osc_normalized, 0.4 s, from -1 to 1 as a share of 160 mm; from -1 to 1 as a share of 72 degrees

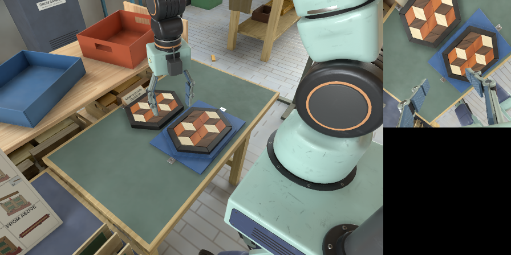R 408 -56 879, 0 1 -100, -49 -87 -1, 90. Base. Camera 28 350 1343, 43 -56 -71, -79 -61 0

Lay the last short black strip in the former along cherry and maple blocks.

done
